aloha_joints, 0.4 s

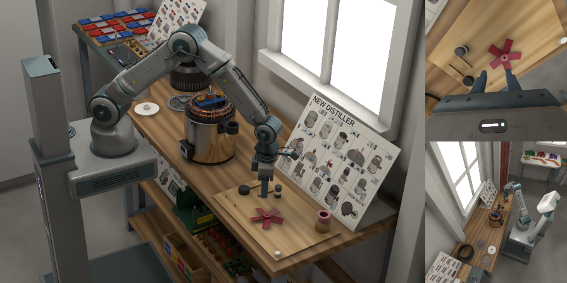R joints 44 41 -6 96 5 44 -21, 419 -407 106, -1 0 -100, -52 -86 1, 42. Torso joints 525. Base. Camera -460 -1819 1363, 37 75 -55, 90 -44 0
[0.772, 0.715, -0.103, 1.675, 0.084, 0.764, -0.368, 0.38, 0.525, 0.000, 0.000, 0.000]

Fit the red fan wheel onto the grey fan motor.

[0.812, 0.841, -0.104, 1.582, 0.104, 0.726, -0.373, 0.38, 0.525, 0.000, 0.000, 0.000]
